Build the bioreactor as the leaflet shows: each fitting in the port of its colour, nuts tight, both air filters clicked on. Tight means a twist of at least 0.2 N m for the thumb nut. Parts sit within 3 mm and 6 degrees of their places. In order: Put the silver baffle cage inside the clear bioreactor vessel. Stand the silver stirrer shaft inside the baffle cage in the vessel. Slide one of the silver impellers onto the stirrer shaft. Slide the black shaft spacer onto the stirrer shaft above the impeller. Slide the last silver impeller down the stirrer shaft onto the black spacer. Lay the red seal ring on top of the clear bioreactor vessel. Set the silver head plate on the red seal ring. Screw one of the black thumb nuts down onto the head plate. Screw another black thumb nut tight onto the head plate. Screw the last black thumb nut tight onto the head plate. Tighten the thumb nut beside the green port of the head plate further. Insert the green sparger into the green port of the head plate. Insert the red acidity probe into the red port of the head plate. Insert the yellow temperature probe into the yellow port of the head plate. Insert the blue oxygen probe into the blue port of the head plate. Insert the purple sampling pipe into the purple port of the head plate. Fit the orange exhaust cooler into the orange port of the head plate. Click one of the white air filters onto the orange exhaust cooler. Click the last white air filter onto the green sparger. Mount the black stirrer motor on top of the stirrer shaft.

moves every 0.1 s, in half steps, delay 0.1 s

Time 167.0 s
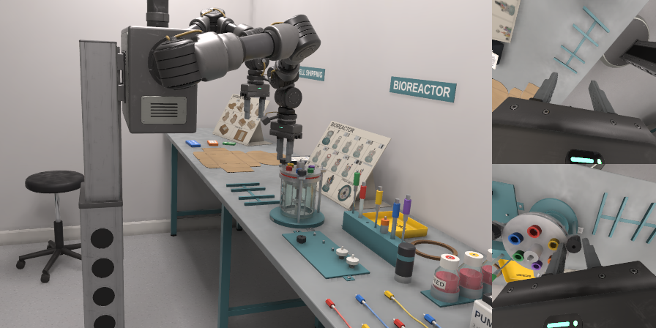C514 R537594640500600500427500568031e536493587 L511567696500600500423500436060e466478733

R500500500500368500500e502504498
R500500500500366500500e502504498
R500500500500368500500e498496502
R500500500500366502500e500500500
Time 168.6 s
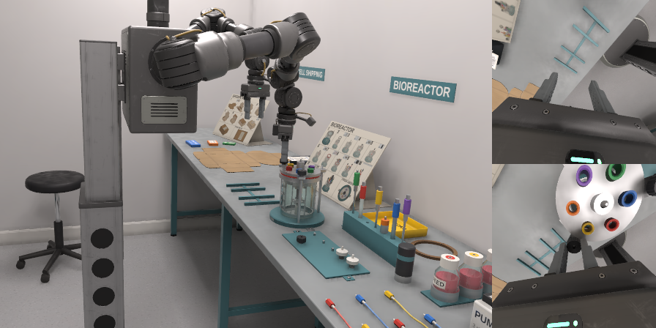C514 R537594640501600500476500403025e535492587 L511567696500600500423500436060e466478733

R498500500500632500500
R498500500502634500500
R500500500502636500500
R500500502502634500500
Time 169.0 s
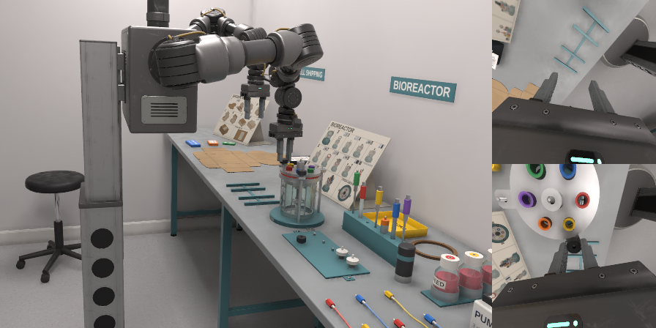C514 R537594640500600499410500457025e538499585 L511567696500600500423500436060e466478733

R500500502502634500500e507516493
R500500502502632500500e502502496
R500500502500632500500e502500496
R500500502500634500500e500500500
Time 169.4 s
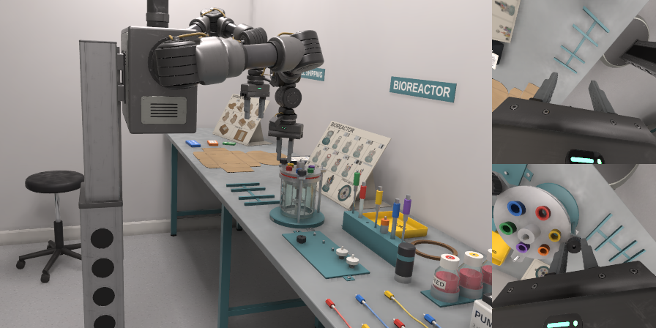C514 R537594640500600500410500544025e540503584 L511567696500600500423500436060e466478733

R502500500500632500500e500498500
R502500500500632500500e500500500
R502500500500632500500e500500500
R502500500500634500500e500500500
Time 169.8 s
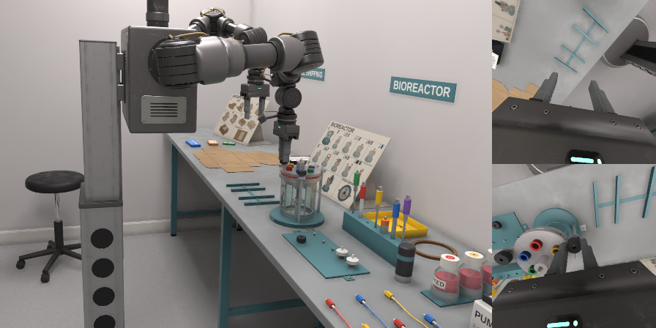C514 R537594640500600500478500597025e540503584 L511567696500600500423500436060e466478733

R502500500500634500500e500500500
R502500500500634500500e500500500
R502500498500634500500e500500500
R502500498500634500500e500500500
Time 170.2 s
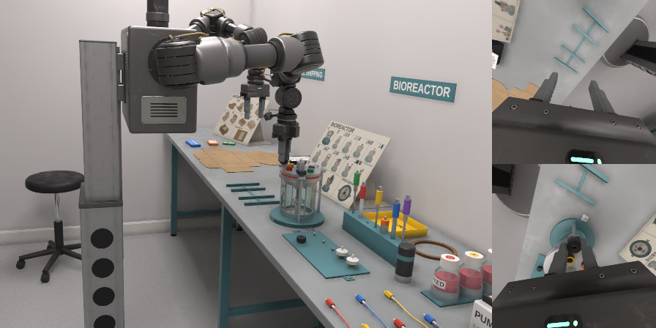C514 R537594641500600500562500578025e540503584 L511567696500600500423500436060e466478733

R502500498500634500500e500500500
R502500498500634500500e500502500
R500500498500632500500e500500500
R500500498500634500500e500502500
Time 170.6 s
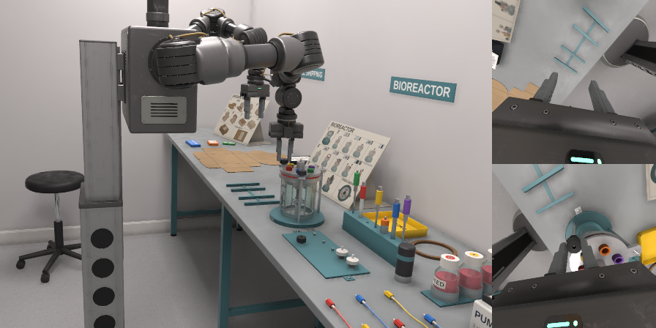C514 R537594641500600500600500500025e540503584 L511567696500600500423500436060e466478733

R500500498500632500500e500500500
R500500498500634500500
R500500498500606500500
R500500498500560500500
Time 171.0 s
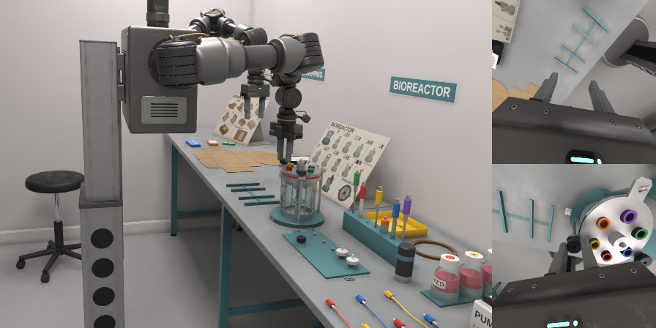C514 R537595641500600500564500423025e540504583 L511567696500600500423500436060e466478733

hold
hold
hold
R498500498500500500510
R498500498500500500507
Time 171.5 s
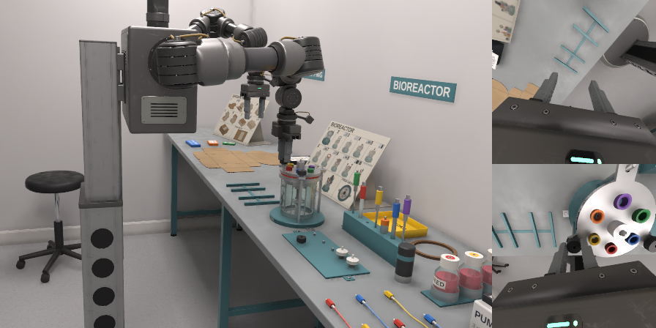C514 R537595641500600500550500414025e541506583 L511567696500600500423500436060e466478733

hold
hold
R500500500500490500500
R500500500500450500500e493480507
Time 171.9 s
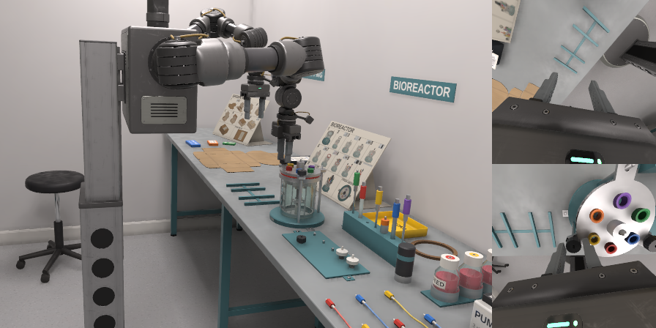C514 R537595640500600500550500414032e541506583 L511567696500600500423500436060e466478733

R500498500500404500500
R500498500500376500500
R498498500500370500500
R500500500500366500500e487464511
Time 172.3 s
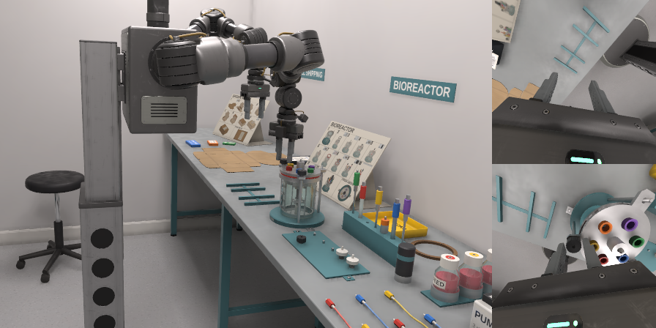C514 R537595640500600500587500450032e540502584 L511567696500600500423500436060e466478733

R500500500500366500500
R500500500500366500500
R500498500500368500500
R500498498500368500500e494484503
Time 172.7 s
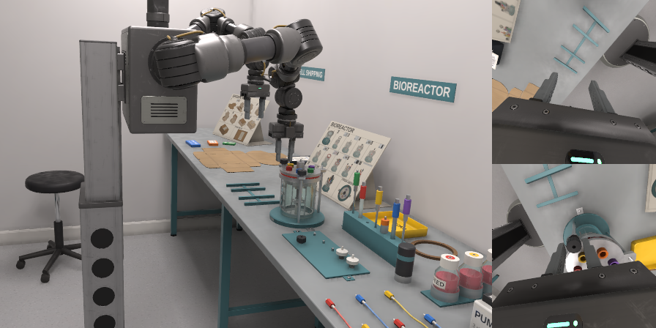C514 R537595641500600500593500536032e537495586 L511567696500600500423500436060e466478733

R500498498500368500500e498496502
R500500500500366500500e502504498
R500500500500368500500e502504498
R500500500500368500500
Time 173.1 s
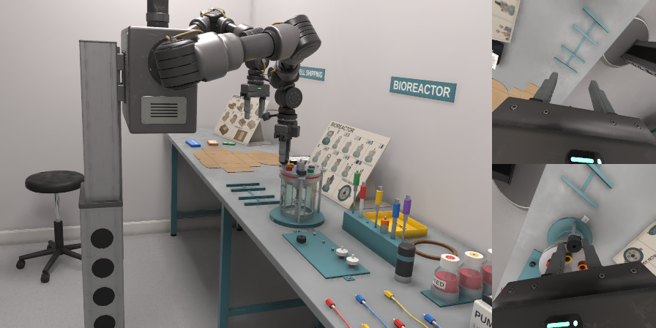C514 R537594640500600500530500595032e536493586 L511567696500600500423500436060e466478733

R500500500500370500500e498494500
R500498500500366500500e500498498
R498500500502368500500e504506496
R500500500502368500500e500496498
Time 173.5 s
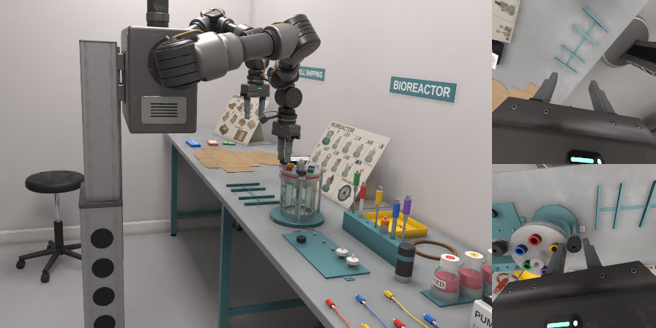C514 R537594640500600500444500583032e536493587 L511567696500600500423500436060e466478733

R500500498500368500500e500500500
R500498500500368500500e500500500
R500500500500366500500e502504498
R500500500500366500500e500500500
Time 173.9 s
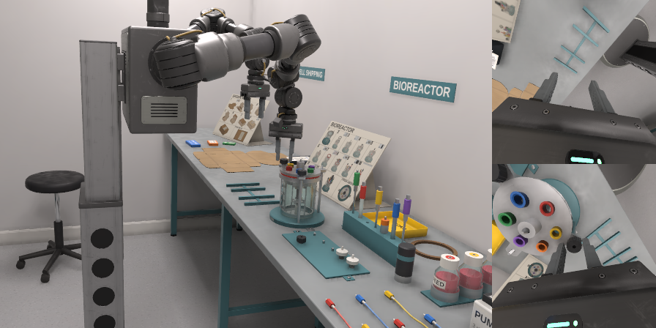C514 R537594640500600500400500510032e536493586 L511567696500600500423500436060e466478733

R500500498500366500500e500500500
R500498500500370500500e500500500
R500500500500368500500e500498498
R500500500500366500500
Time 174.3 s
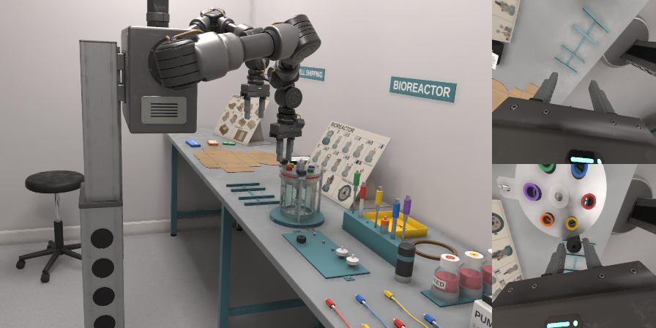C514 R537594640500600500430500429032e536493586 L511567696500600500423500436060e466478733

R500500498500376500481
R500498500500416500500
R500498500500464500500
hold
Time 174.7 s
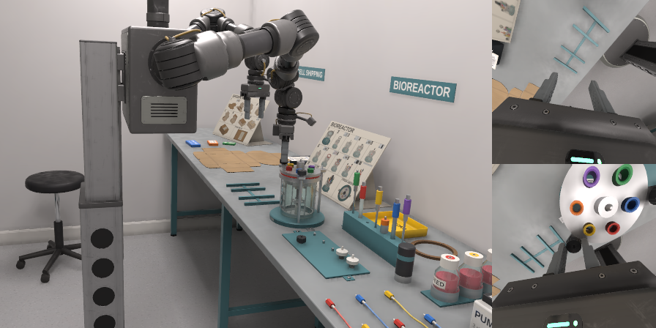C514 R537594640500600500501500400026e534490588 L511567696500600500423500436060e466478733

R500498500500508500500
R500498500500550500500
R500498500500596500500
R500498500500626500500
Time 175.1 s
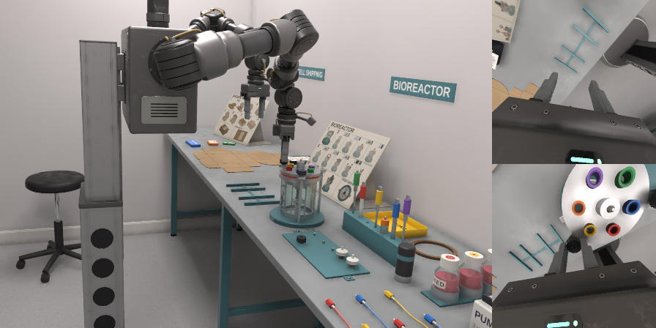C514 R537594640500600500494500400025e535490588 L511567696500600500423500436060e466478733

R500498500500632500500
R500498500500632500500
R500498500500632500500
R500498500500632500500
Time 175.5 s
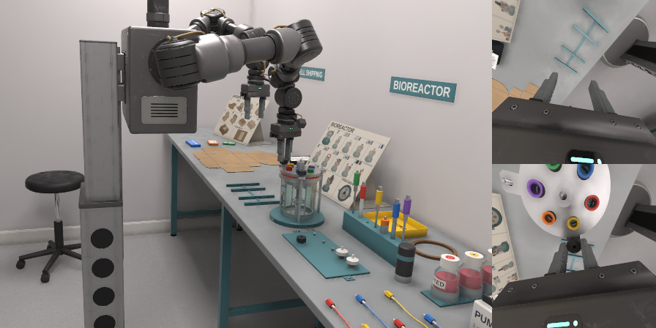C514 R537594640500600500420500440025e538497585 L511567696500600500423500436060e466478733

R500498500500634500500
R500498500500634500500e507514493
R500498500500634500500e502508498
R500498500500632500500e500500500
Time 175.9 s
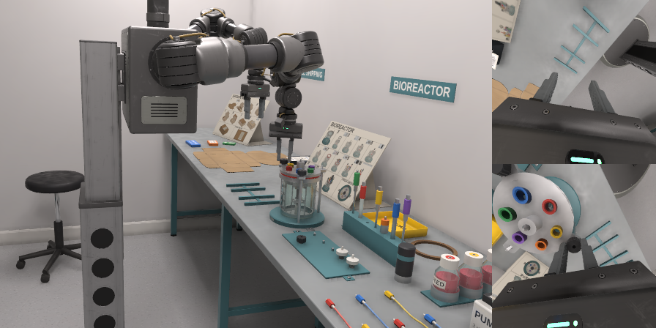C514 R537594640500600500403500525025e540503584 L511567696500600500423500436060e466478733

R500498500500632500500e500498500
R500498500500632500500e500498500
R500498500500632498500e500500500
R500498500500634498500e498494502
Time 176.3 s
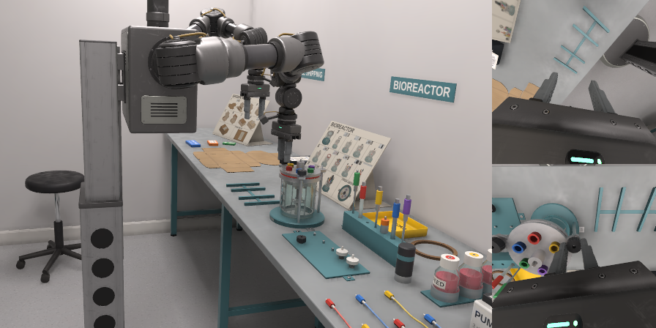C514 R537595640499600500458500591025e540503584 L511567696500600500423500436060e466478733

R500498500500634500500e500500500
R500498500500634500500e500494498
R500498500500632500500e498494502
R500498500500634500500e500500500
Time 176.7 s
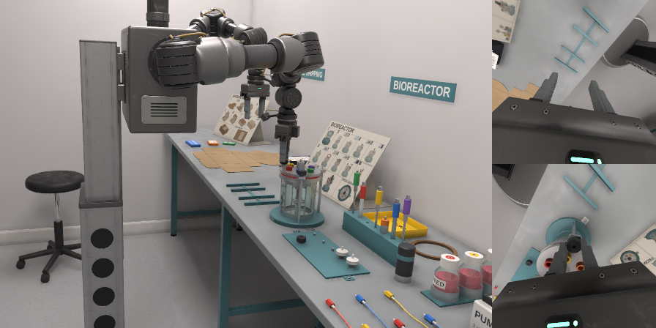C514 R537595640500600500545500589025e540503583 L511567696500600500423500436060e466478733

R500498500500632500500e500500500
R500498498500632500500e500500500
R500498498500632500500e500500500
R500498498500632500500e500498500
